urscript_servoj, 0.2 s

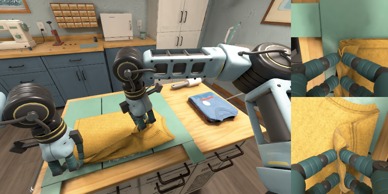R joints 119 31 -98 109 -69 97 59, 402 -99 935, 4 -15 -99, -96 -28 1, 0, tips 19 -9 129, 19 7 129, -19 9 130, -19 -6 128. L joints 139 41 -124 125 -58 73 67, 356 131 887, -3 0 -100, 100 -2 -3, 0, tips 19 9 129, 19 -7 128, -19 -8 129, -19 8 128. Torso joints 539. Base. Camera 136 -26 1253, 76 -24 -60, -30 -95 0
servoj([2.0753, 0.5478, -1.7064, 1.8960, -1.1981, 1.6957, 1.0310]) # right
rq_move(255) # right
set_thumb([0.019, -0.009, 0.129]) # right
set_index([0.019, 0.007, 0.129]) # right
set_middle([-0.019, 0.009, 0.130]) # right
set_ring([-0.019, -0.006, 0.128]) # right
servoj([2.4184, 0.7111, -2.1580, 2.1806, -1.0095, 1.2828, 1.1713]) # left
rq_move(255) # left
set_thumb([0.019, 0.009, 0.129]) # left
set_index([0.019, -0.007, 0.128]) # left
set_middle([-0.019, -0.008, 0.129]) # left
set_ring([-0.019, 0.008, 0.128]) # left
set_torso([0.539])
set_base([0.000, 0.000, 0.0000])

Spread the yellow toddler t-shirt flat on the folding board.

servoj([2.0724, 0.5866, -1.6793, 1.9069, -1.0898, 1.7035, 1.1241]) # right
set_thumb([0.019, 0.003, 0.124]) # right
set_index([0.019, -0.011, 0.120]) # right
set_middle([-0.019, -0.011, 0.119]) # right
set_ring([-0.019, 0.010, 0.119]) # right
servoj([2.3968, 0.7061, -2.1508, 2.1444, -0.9556, 1.3215, 1.1441]) # left
set_thumb([0.019, -0.003, 0.124]) # left
set_index([0.019, 0.009, 0.120]) # left
set_middle([-0.019, 0.009, 0.120]) # left
set_ring([-0.019, -0.009, 0.119]) # left
